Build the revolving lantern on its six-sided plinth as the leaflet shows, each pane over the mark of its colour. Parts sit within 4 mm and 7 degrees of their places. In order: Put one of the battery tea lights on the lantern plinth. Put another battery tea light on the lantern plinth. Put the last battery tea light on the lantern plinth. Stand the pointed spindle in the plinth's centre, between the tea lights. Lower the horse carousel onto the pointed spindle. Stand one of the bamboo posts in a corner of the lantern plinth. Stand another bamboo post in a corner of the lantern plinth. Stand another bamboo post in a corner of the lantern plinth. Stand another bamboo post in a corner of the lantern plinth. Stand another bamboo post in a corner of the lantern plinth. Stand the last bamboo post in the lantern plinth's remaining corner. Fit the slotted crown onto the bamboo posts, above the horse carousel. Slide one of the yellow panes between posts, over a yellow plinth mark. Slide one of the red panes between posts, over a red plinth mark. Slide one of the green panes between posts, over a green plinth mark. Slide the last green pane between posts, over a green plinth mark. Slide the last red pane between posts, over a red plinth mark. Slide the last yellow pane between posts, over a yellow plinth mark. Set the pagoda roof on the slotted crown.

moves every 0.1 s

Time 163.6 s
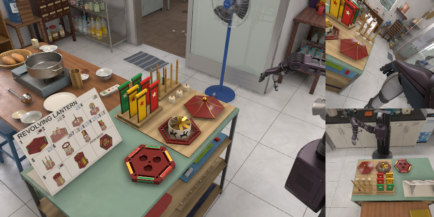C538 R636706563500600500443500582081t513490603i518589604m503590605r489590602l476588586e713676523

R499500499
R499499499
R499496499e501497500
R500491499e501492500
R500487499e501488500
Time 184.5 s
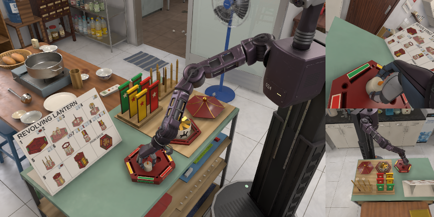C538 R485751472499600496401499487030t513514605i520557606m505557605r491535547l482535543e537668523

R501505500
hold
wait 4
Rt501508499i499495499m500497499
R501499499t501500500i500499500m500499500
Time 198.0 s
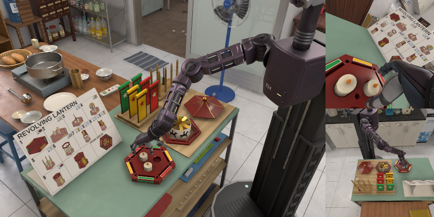C538 R479746487499600499401499512066t512500604i520579606m506579605r491534551l482534547e536666532

R509487522500504500500r501498503
R514487536500506500500r500499503l500500501
R517486545500508500500l500500501
R519486550500510500500e504485545
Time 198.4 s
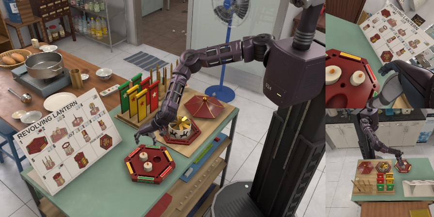C538 R484741500499600499402499520067t512499604i520579606m506579605r492533554l482533549e535661546

R521488552500512499500r500501501e508486545
R522489553501512499500l500500501e511487544
R522490553501513499500e514489543
R523492553501514500500l500499501e517489542
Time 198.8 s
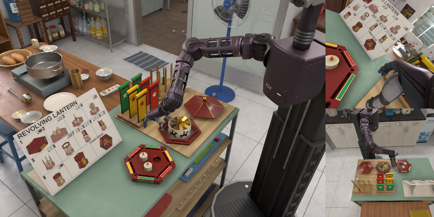C538 R492736521499600499407499536067t512499604i520579606m506579605r492534555l482533550e540656564

R523494553500514500500
R524496552500515499500
R525497552500515499500
R526500551501515499500
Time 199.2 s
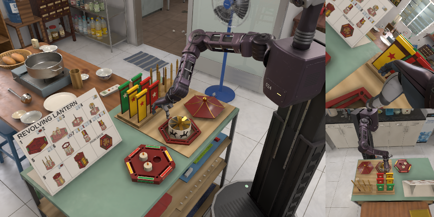C538 R501735542499600499416500554067t512499604i520579606m506579605r492534555l482533550e548653580

R527502551501515500500
R528504551501516500500
R528506550500516500500
R527507550500516499500
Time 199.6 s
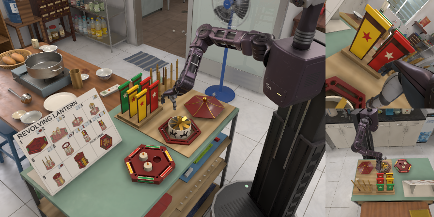C538 R512736563499600500430499571067t512499604i520579606m506579605r492534555l482533550e559651591

R527507551500515499500
R526507550500515500500
R526507551501515500500
R525505552501514500500
